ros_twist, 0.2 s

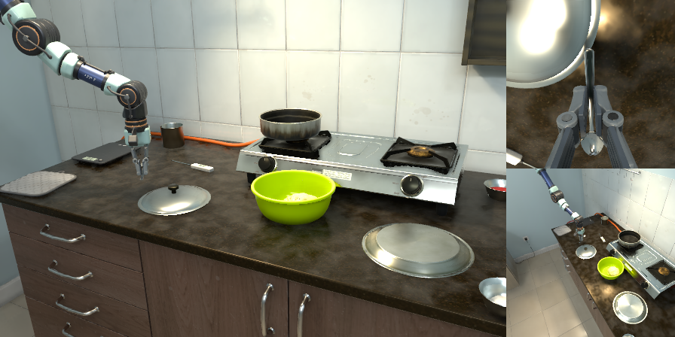R 401 -204 75, 0 0 -100, -98 22 0, 6. Base. Camera 267 -1553 552, 32 88 -35, 93 -36 -4

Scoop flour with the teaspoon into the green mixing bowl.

twist: {linear: {x: 0.003, y: 0.000, z: 0.001}, angular: {x: 0.00, y: 0.00, z: 0.00}}
gripper: {position: 0.000}
cmd_vel: {linear: {x: 0.096, y: -0.084}, angular: {z: 0.60}}
